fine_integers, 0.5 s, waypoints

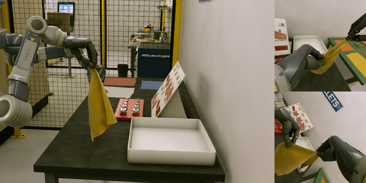R 541 -133 351, 49 -1 -87, 75 53 41, 0, tips 15 45 123, 22 53 126, 5 47 126, -12 47 122, -28 49 110. L 525 -31 250, -3 -75 -66, -100 4 1, 0, tips 19 -39 126, 26 -53 126, 7 -51 126, -10 -41 62, -22 -40 56. Base. Camera 771 -1197 554, -5 96 -27, 100 6 2
54091,-13260,35122,13058,23349,3260,0,1529,4515,12322,2246,5282,12644,463,4719,12556,-1228,4699,12178,-2781,4926,10956,52482,-3078,24987,16814,-17393,7564,0,1908,-3929,12562,2608,-5313,12644,676,-5076,12599,-989,-4113,6233,-2154,-4019,5583,0,0,0

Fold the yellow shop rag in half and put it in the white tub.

54078,-13438,35293,14140,22292,2718,0,2070,7928,10255,1791,2713,11387,494,3551,11852,-1228,4692,12179,-2772,4922,10957,52816,-1614,24420,17456,-17593,7261,23,1529,-4569,12294,2279,-4517,12396,620,-4683,12416,-994,-4114,6206,-2126,-4021,5581,-24,0,0
